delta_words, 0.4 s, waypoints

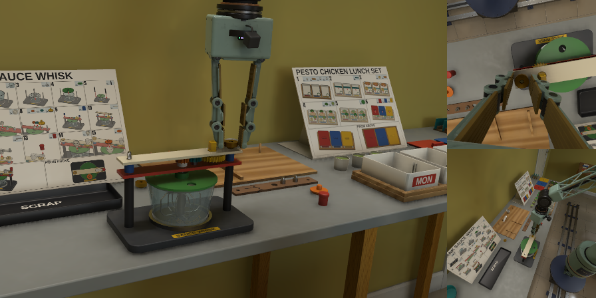R 31 258 995, 0 100 0, -98 0 -19, 35. Base. Camera 1303, 2 28 96, 100 -6 0

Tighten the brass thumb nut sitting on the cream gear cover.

R right 0 close 35 B500500500
